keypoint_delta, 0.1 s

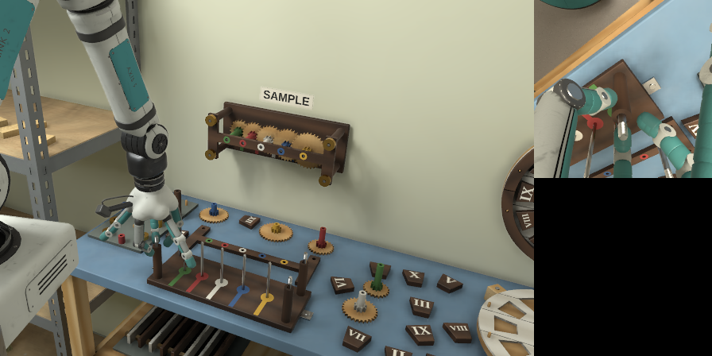R -206 587 876, 3 100 7, 38 -8 92, 30, tips 0 -23 146, 109 -35 133, 13 18 146, -14 19 147, -108 -35 133. Base. Camera 688, 3 43 90, 100 -6 0

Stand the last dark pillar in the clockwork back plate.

R500464509502499503499500495t500500500i504499496m500500500r500499500l496498496 B500500500
